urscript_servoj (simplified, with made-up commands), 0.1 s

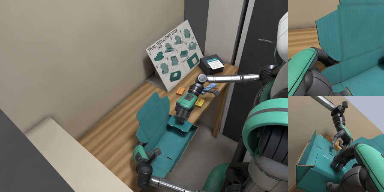R joints 14 29 -32 100 86 -58 -66, 390 -4 68, 5 45 -89, 11 89 45, 31, tips 15 24 124, 24 70 125, 6 69 125, -10 40 66, -22 39 60. L joints 3 12 13 90 67 -69 -22, 460 206 37, -4 -67 -74, -97 20 -13, 50, tips 15 -14 124, 24 -78 126, 6 -80 126, -10 -40 67, -21 -39 60. Torso joints 331. Base. Camera 108 590 910, 47 -54 -70, -82 -55 -13
right: servoj([0.2417, 0.5038, -0.5520, 1.7398, 1.4988, -1.0082, -1.1553])
right: rq_move(173)
right: set_thumb([0.015, 0.024, 0.124])
right: set_index([0.024, 0.070, 0.125])
right: set_middle([0.006, 0.069, 0.125])
right: set_ring([-0.010, 0.040, 0.066])
right: set_little([-0.022, 0.039, 0.060])
left: servoj([0.0444, 0.2147, 0.2317, 1.5733, 1.1762, -1.2021, -0.3910])
left: rq_move(122)
left: set_thumb([0.015, -0.014, 0.124])
left: set_index([0.024, -0.078, 0.126])
left: set_middle([0.006, -0.080, 0.126])
left: set_ring([-0.010, -0.040, 0.067])
left: set_little([-0.021, -0.039, 0.060])
set_torso([0.331])
set_base([0.000, 0.000, 0.0000])

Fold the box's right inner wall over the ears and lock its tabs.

right: servoj([0.2446, 0.5011, -0.5555, 1.7345, 1.4916, -1.0065, -1.1515])
right: set_thumb([0.015, 0.023, 0.124])
right: set_middle([0.006, 0.070, 0.126])
right: set_little([-0.021, 0.039, 0.060])
left: servoj([-0.0416, 0.2091, 0.2164, 1.5952, 1.2638, -1.0449, -0.5034])
left: rq_move(123)
left: set_index([0.024, -0.077, 0.125])
left: set_middle([0.006, -0.079, 0.125])
left: set_ring([-0.010, -0.040, 0.065])
